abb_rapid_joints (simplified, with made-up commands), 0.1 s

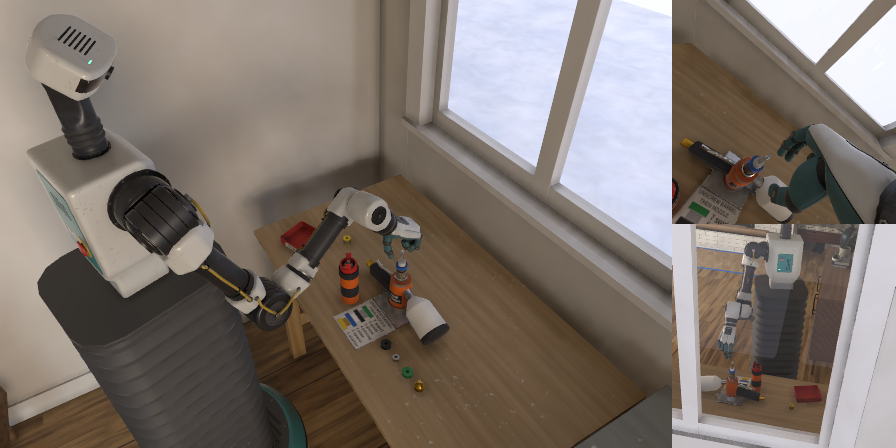R joints 19 9 101 1 -83 14, 526 -304 262, 0 0 -100, 97 -24 0, 40, tips 15 19 124, 24 74 126, 7 75 125, -10 40 66, -21 39 59. Torso joints 454. Base. Camera -225 -914 1213, 49 56 -66, 72 -69 -5
MoveAbsJ [18.8,9.3,100.7,0.6,-83.2,13.8], v10, fine, tool0;
g_MoveTo 40.2;
Set_thumb [14.7,19.3,124.3];
Set_index [23.7,74.4,125.5];
Set_middle [6.5,74.7,125.4];
Set_ring [-9.8,40.0,65.8];
Set_little [-21.2,38.7,59.4];
Set_torso [454.2];
Set_base [0.0,0.0,0.0];

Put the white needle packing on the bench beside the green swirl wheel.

MoveAbsJ [22.2,6.3,94.0,-2.5,-80.0,13.5], v300, fine, tool0;
g_MoveTo 40.1;
Set_thumb [14.7,19.8,124.3];
Set_middle [6.5,75.1,125.4];
Set_ring [-9.9,40.1,65.7];
Set_little [-20.9,38.7,59.4];
Set_base [0.2,0.0,0.0];
